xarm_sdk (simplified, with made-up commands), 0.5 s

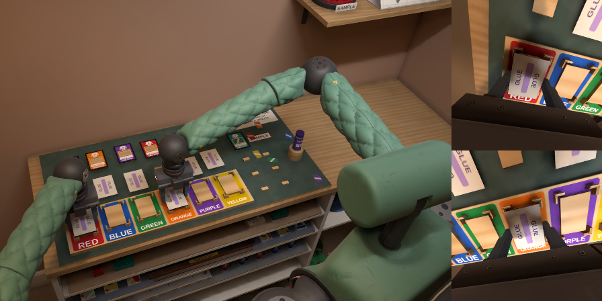R 674 128 52, 0 0 -100, -21 -98 0, 63. L 736 408 51, 0 0 -100, -22 -98 0, 63. Base. Camera -132 600 1163, 55 -46 -69, -58 -81 7
right.set_servo_cartesian([674.3, 127.5, 52.2, 179.8, -0.1, -12.4])
right.set_gripper_position(486)
left.set_servo_cartesian([735.7, 407.8, 51.1, 180.0, 0.0, -12.5])
left.set_gripper_position(486)
base.move(0.0, 0.0, 0.0)

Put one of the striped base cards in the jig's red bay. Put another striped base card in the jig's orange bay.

right.set_servo_cartesian([676.0, 126.0, 42.3, 179.9, -0.2, -12.4])
right.set_gripper_position(471)
left.set_servo_cartesian([737.6, 407.5, 41.3, 180.1, 0.0, -12.5])
left.set_gripper_position(471)
